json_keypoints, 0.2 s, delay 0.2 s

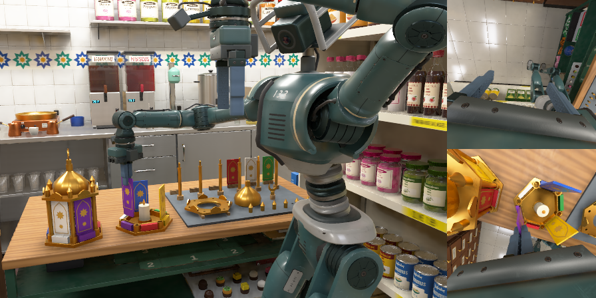R 529 -334 177, 0 0 -100, -75 -66 0, 3. L 306 359 484, 0 0 -100, 0 -100 0, 110. Base. Camera 429 1016 538, -17 -97 -19, -99 17 -1
{"right": {"points": [529.2, -334.4, 297.2, 537.9, -326.6, 177.2, 520.8, -341.6, 177.2]}, "left": {"points": [305.5, 359.1, 604.2, 305.6, 294.1, 484.2, 305.5, 424.1, 484.2]}, "base": [0.0, 0.0, 0.000]}

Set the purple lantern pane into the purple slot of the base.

{"right": {"points": [528.8, -333.7, 288.9, 536.7, -326.8, 168.9, 521.7, -340.0, 168.8]}, "left": {"points": [305.2, 359.3, 604.0, 305.3, 294.3, 484.0, 305.2, 424.3, 484.0]}}
